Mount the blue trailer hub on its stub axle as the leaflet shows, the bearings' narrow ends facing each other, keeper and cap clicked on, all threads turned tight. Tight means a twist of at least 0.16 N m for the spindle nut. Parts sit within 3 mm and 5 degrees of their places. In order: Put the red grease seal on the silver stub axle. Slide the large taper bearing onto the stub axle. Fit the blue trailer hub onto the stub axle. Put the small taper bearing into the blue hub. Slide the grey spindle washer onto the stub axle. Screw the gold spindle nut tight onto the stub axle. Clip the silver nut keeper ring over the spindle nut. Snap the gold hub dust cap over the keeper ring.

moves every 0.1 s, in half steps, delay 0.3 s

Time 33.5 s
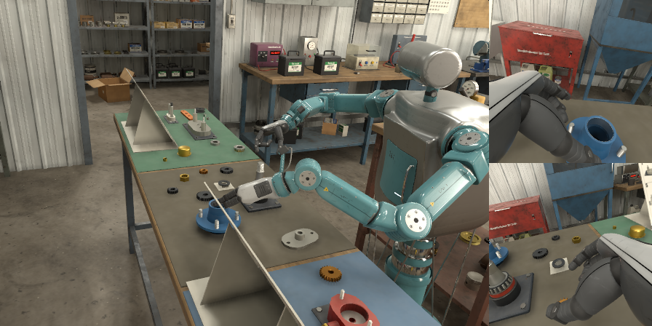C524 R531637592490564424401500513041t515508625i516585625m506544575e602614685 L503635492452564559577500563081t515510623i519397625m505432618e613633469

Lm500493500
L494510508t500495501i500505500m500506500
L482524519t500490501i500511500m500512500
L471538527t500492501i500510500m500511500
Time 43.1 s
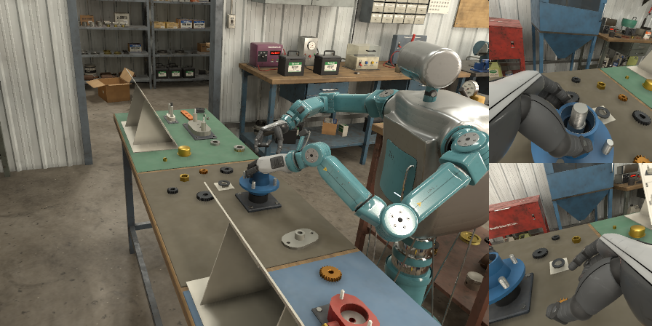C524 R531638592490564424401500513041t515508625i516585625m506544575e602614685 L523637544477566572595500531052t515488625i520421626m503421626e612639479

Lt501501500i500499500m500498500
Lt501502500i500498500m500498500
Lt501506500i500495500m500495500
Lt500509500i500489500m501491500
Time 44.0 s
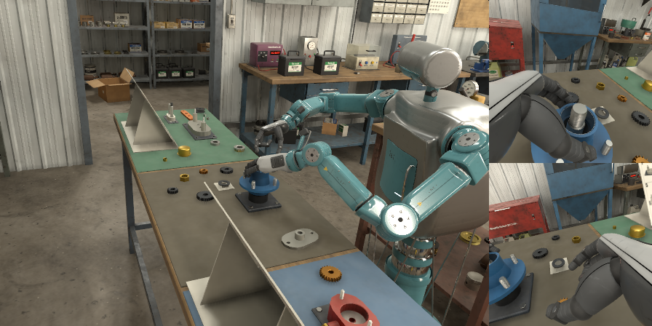C524 R531637592490564424401500513041t515508625i516585625m506544575e602614685 L523636544477565572595500531073t515498625i520409626m503411626e612639480

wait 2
L500500500
L498502498
hold
L500500500
hold
Lt501499500
hold
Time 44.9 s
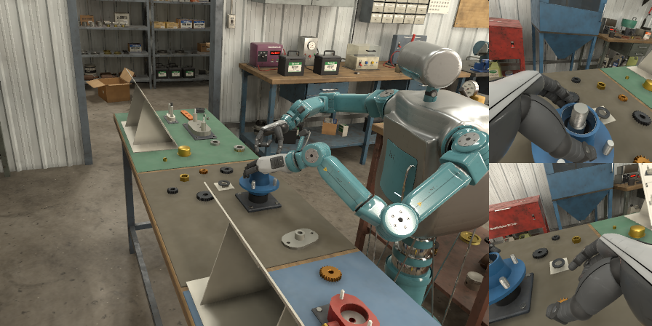C524 R531637592490564424401500513041t515508625i516585625m506544575e602614685 L523637544477565572595500531072t515497625i521410626m504410626e612639480

R499502515500506500500 L504490489t500502500i500497500m501498500
R497506540500516500500 L508474472
R494510565502526500500 L516458453t500498500i500501500m500501500
R492512584502532500500 L522450444500498500500t500491500i500506500m500504499
R490514592500536500500 L530446436500496500500t500499500i500502500m500501500
R491514596500538500500 L537446430500494500500t500493500i500504500m500503500
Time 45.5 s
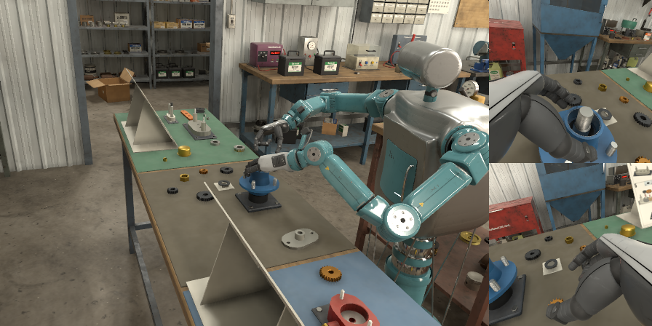C524 R531638597485564425402500520041t515508625i516585625m506544575e604613687 L524633540477565572595500531075t515498625i521408626m504408626e612639478

R491514596502540500500 L545448426500492500500t500503500i500498500m500499500
R491514596502540500500 L550448423502490500500e536478441
R489514595502538500500 L553448424502488500500
R489514595502538500500 L551448425502488500500
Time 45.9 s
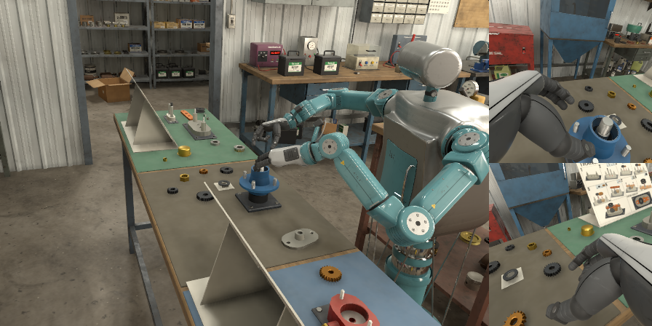C524 R528641617466565432411500545041t515508625i516585625m506544575e613611693 L531622527474565571594501534065t515492625i521413626m504412626e615635468

R489514595502540500500 L546454432502490500500
R489514595500540500500 L537464444500492500500
R489514595500538500500 L525476464500496500500
R489514595502538500500 L511488483
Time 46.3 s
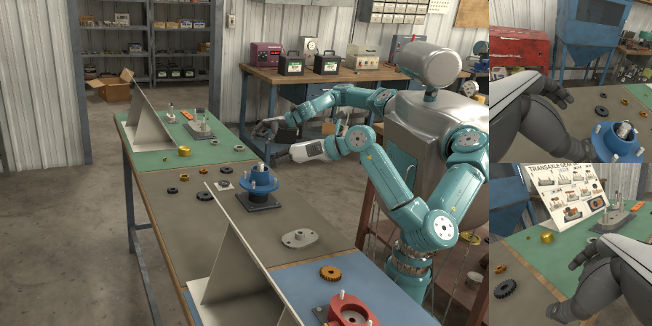C524 R525644637449565444427500568041t515508625i516585625m506544575e620607697 L542612511467564569591500542070t515495625i521410626m504410625e623631457

R489514585502536500500
R491512570502530500500
R494508546500520500500
R497502521
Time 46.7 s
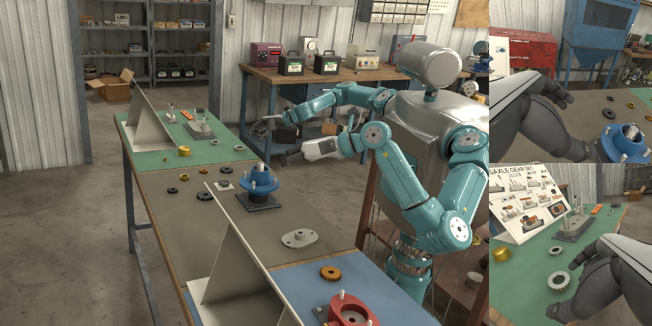C524 R522647657436566461448500585041t515508625i516585625m506544575e623605698 L546607504465564569589500545070t515496625i521410626m504410625e628628452

hold
hold
hold
R484516491e479512490
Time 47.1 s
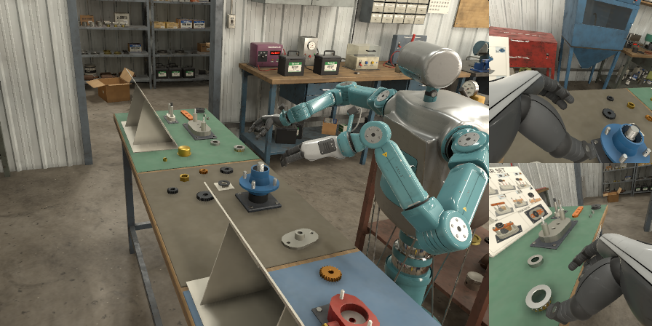C524 R521648666431566469458500591041t515508625i516585625m506544575e623605698 L546607504466564569589500545070t515496625i521410626m504410625e628628452

R465532483
R452542478
R452544480
R459538483
R468532485
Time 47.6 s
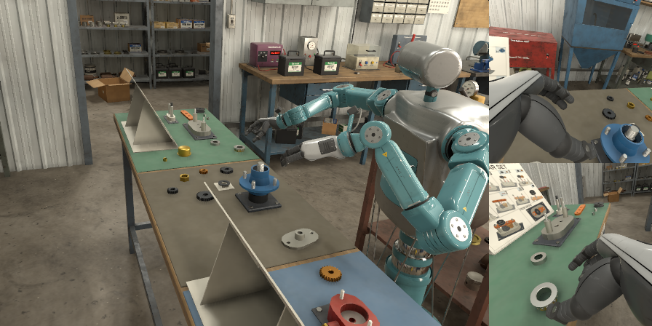C524 R516652664431566468458500591041t515508625i516585625m506544575e620608697 L546607504466564569589500545070t515496625i521410626m504410625e628628452

R475526487
R482518492
R491510496
hold
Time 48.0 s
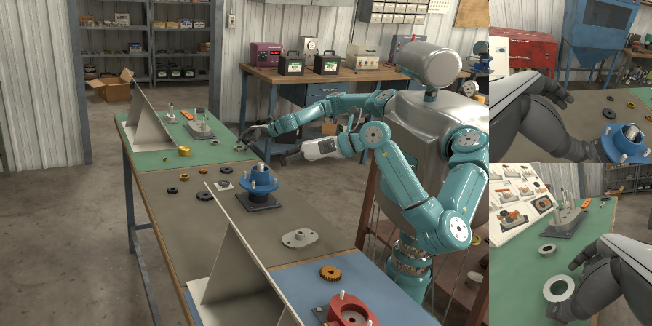C524 R508660660432566468458500591041t515508625i516585625m506544575e612616691 L546607504466564569589500545070t515496625i521410626m504410625e628628452

hold
Rt500501500i500497500
Rt500503500i500495500
hold
Rt500503500i500495500
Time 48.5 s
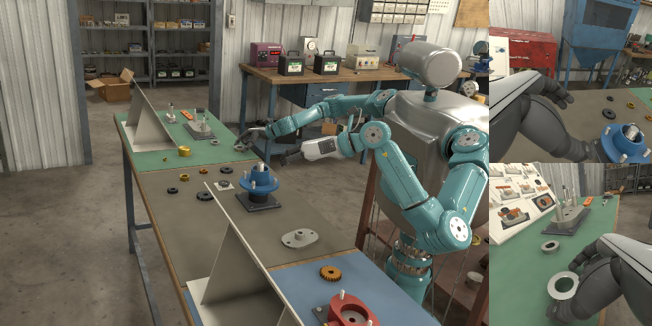C524 R506662659432566469458500591041t515508625i516585625m506544575e610618689 L546607504466564569589500545070t515496625i521410626m504410625e628628452

Rt500503500i500495500
Rt500503500i500495500
Rt500503500i500495500
Rt500504500i500495500
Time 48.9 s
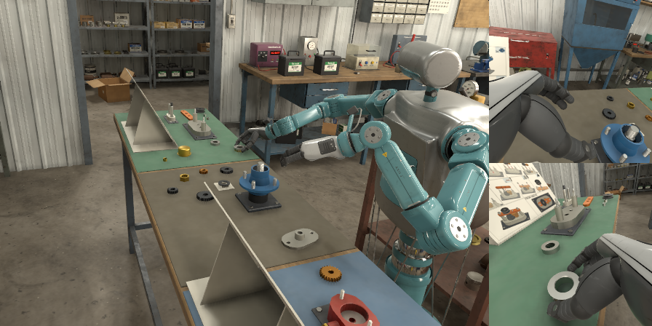C524 R506662659431566469458500591035t515511625i516579626m506544575e610618689 L546607504466564569589500545070t515496625i521410626m504410625e628628452

Rt500504500i500501500
Rt500502499i500497499
Rt500507499i500491499m500500497
Rt501511498i501486497
Rt501513499i501487498m500500497
Rt501514498i502486497m500500497
Rm500500497
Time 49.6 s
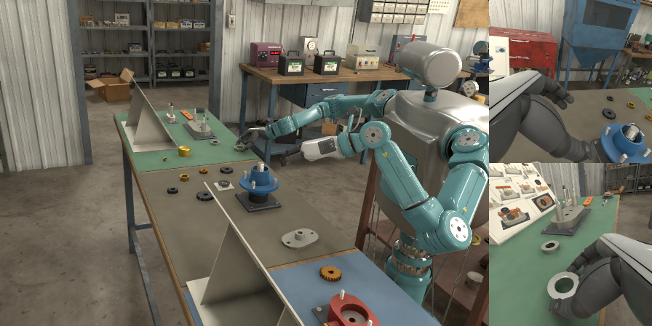C524 R506662659431566469458500591029t515515624i515574625m506544573e610618689 L546607504466564569589500545070t515496625i521410626m504410625e628628452

Rm500500497
Rm500500497
hold
R500490500m500500497
R500474500
R501456487500498500500m500500497
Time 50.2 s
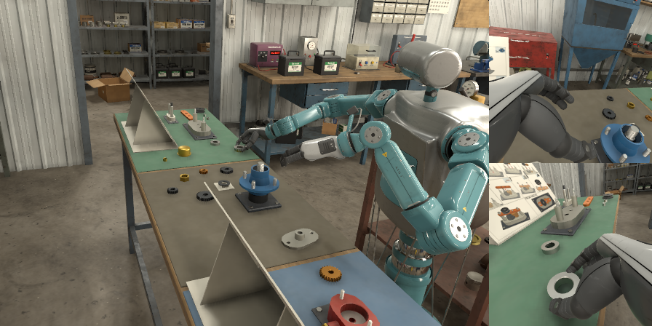C524 R506662659432566469458500591028t515515624i516573625m506544568e610618689 L546607504466564569589500545070t515496625i521410626m504410625e628628452

R506442462500492500500
R508442437500486500500e489484498
R511454413500480500500m500501499e482490492
R512464401500476498500
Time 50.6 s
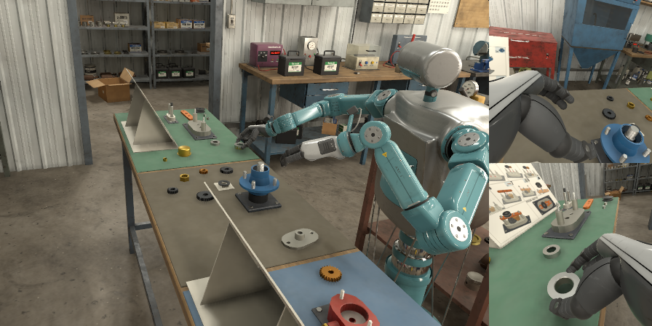C524 R507657658432566468458500591028t515515624i516573625m506544564e610617690 L546607505466564569589500545070t515496625i521410626m504410625e628628452

R513468396500474498500
R514466398500476500500
R514468398500476500500
R513468396500476500500e464504469
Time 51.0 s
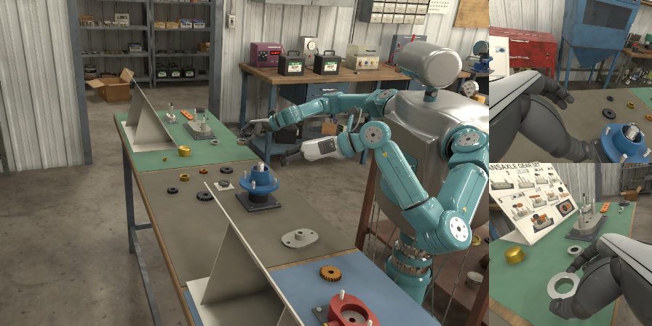C524 R509647642437566460446500584028t515515624i516573625m506545563e607615688 L546607504466564569589500545070t515496625i521410626m504410625e628628452

R513466396500476500500e461502466
R514468398500476500500e461502462
R513468396500474500500e460502458
R513468396498474500500e459500454
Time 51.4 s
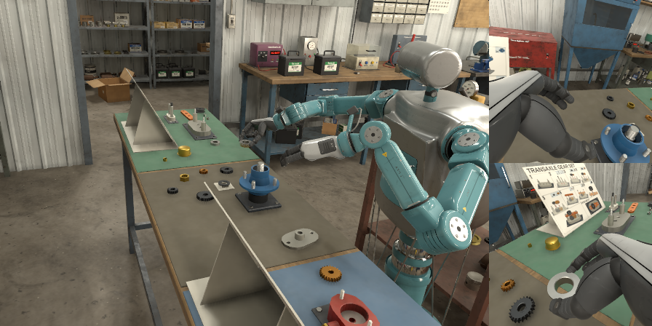C524 R512640620445566450433500574028t515515624i516573625m506545563e600617683 L546607505466564569589500545070t515496625i521410626m504410625e628628452

R511466397498476500500e458498450
R512468399500476500500e459496446
R514466398500476500500e460494443
R514468398500476500500e462492441
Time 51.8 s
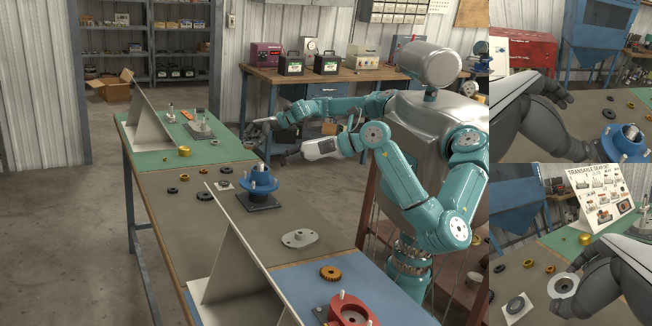C524 R515634598454566441421500561028t515515624i516573625m506545563e592617674 L546607505466564569589500545070t515496625i521410626m504410625e628628452

R513466396498476500500e463490437
R512470407498478500500e468486442 L500500500
R509476424500482500500e476488450
R505484452500488500500
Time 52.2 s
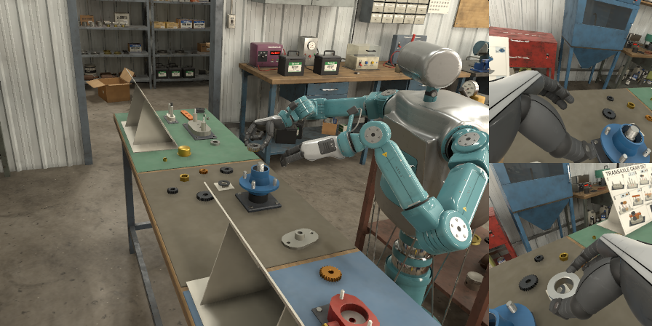C524 R518627576465566434411500546028t515515624i516573625m506545563e583616662 L546607505466564569589500545070t515496625i521410626m504410625e628628452

R503492477
R501498496
hold
hold
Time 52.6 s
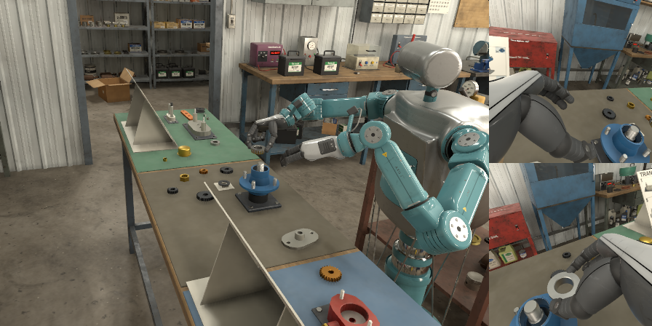C524 R521622560474566430406500534028t515515624i516573625m506545563e578614652 L546607504466564569589500545070t515496625i521410626m504410625e628628452

R504498474
R507498451502500500500
R509504439
R508512445502500500500t503514498i501486497
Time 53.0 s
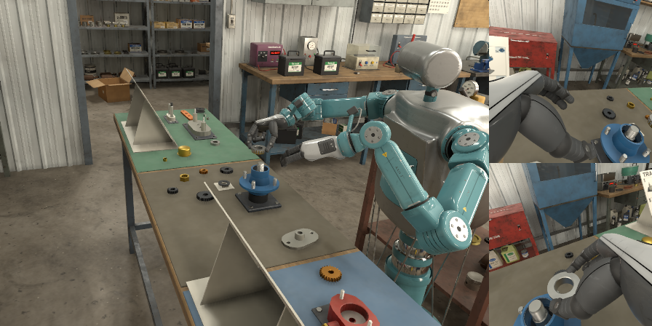C524 R521622559474566429406500534028t515515624i516573625m506545563e578614651 L546607505466564569589500545070t515496625i521410626m504410625e628628452

R507526466
R503534485e502512491
R502536498
R500528500
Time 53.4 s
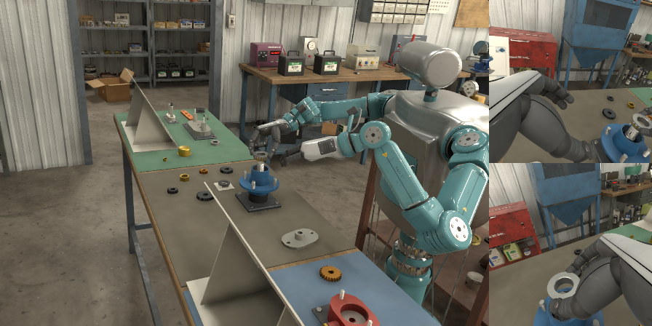C524 R523623548475567430406500534028t516515624i515573625m506545563e575614641 L546607504466564569589500545070t515496625i521410626m504410625e628628452

R500524500t500514498
R500520500
hold
R500502502
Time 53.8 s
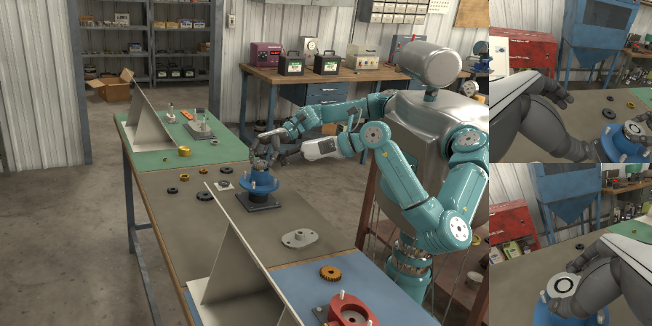C524 R523630547475567430406500534028t516515624i515573625m506545563e576617640 L546607505466564569589500545070t515496625i521410626m504410625e628628452

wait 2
R500500500t500510499i501490498
Rt500503500i500496500
Rt500499500i500501500
Rt500499500i500501500
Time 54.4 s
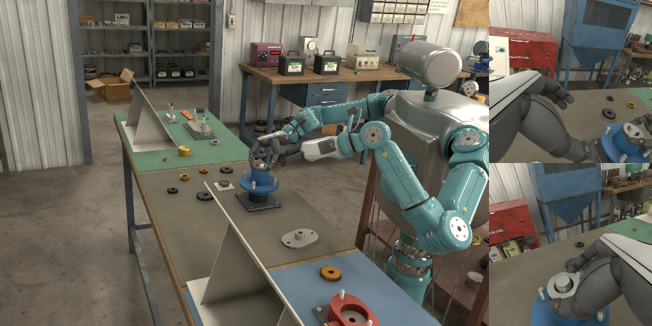C524 R523632547475567430406500534029t516515624i515573625m506545563e577619640 L546607505466564569589500545070t515496625i521410626m504410625e628628452

Rt500499500i500502500
Rt500498500i500502500
Rt500495500i500508500m500500502
Rt500496500m500499506
Rt500499500m500498507
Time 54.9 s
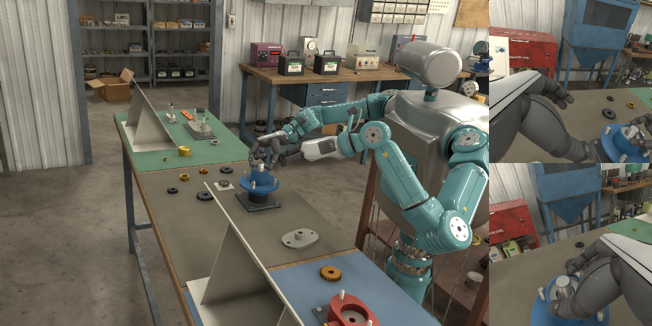C524 R523632547475567430406500534031t515513624i515575625m506545563e577619640 L546607505466564569589500545070t515496625i521410626m504410625e628628452

Ri500502500m500499507
Rm500500505
Ri500501500m500501504
hold
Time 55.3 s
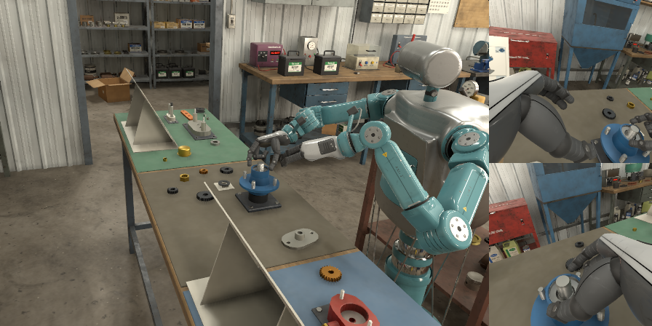C524 R523632547475567430406500534038t515510624i515582625m506543569e577619640 L546607505466564569589500545070t515496625i521410626m504410625e628628452

hold
R506482519t500498500i500503500
R511466541t500503500i500497500
R508462562500502500500t500508500i500491500
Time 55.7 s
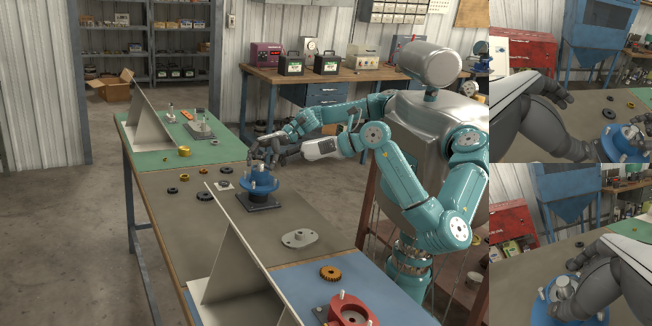C524 R523632547475567430406500534038t515510624i515583625m506544574e577619640 L546607505466564569589500545070t515496625i521410626m504410625e628628452

R497474575500504500500t500512500i500488500e512484563
R475508578498508500500t500511500i500490500e518496562
R455540574498510500500t500503500i500495500
R445558572498512500500t500502500i500497500
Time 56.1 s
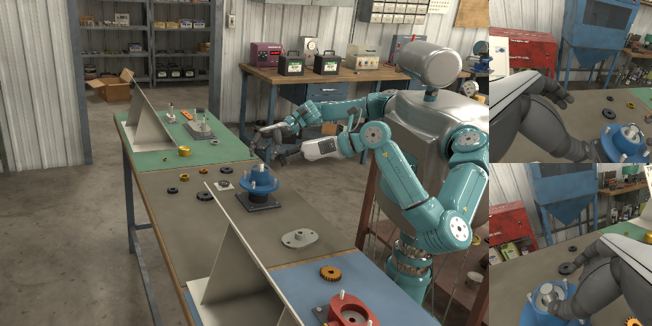C524 R524626556474567430406500535031t515515625i515578625m506544574e578617647 L546607505466564569590500545070t515496625i521410626m504410625e628628452

R442560571498512502500i500497500
R442560569497512503500t500506499i501493499m500500499
R443560566497512503500t500502500i500498500m500500501e520518524
R454550558498512502500i500502500m500500501e516512517
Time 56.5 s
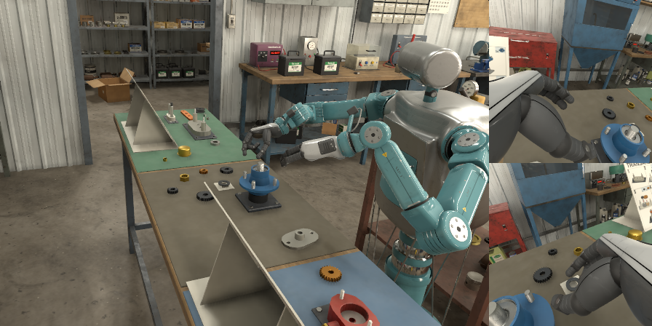C524 R515634572469566432409500542021t515521625i515571625m506544574e582619658 L546607505466564569589500545070t515496625i521410626m504410625e628628452

R465538545498508502500e510510510
R481522523
R492508508500502500500
hold
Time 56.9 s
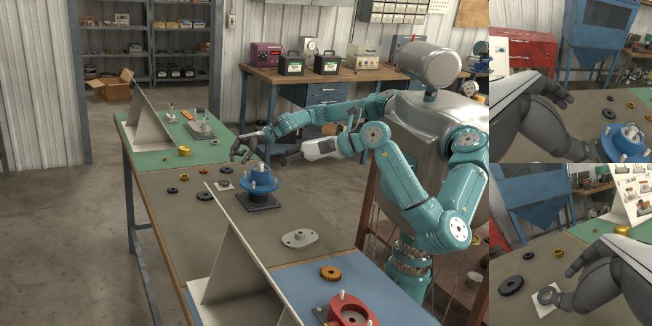C524 R504645584462564433413499549017t515524624i516569625m506544574e586623663 L546607505466564569589500545070t515496625i521410626m504410625e628628452

R502498500
hold
R494508493
R486522474
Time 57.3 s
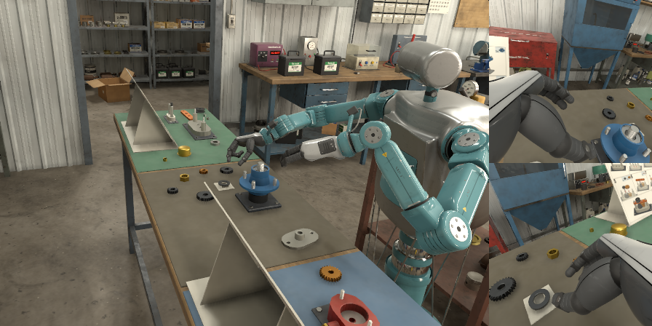C524 R502647586462564433413500550018t515524625i516570625m506544575e587624664 L546607504466564569589500545070t515496625i521410626m504410625e628628452

R479536460
R475542454498500502500
R476540458
R479534464
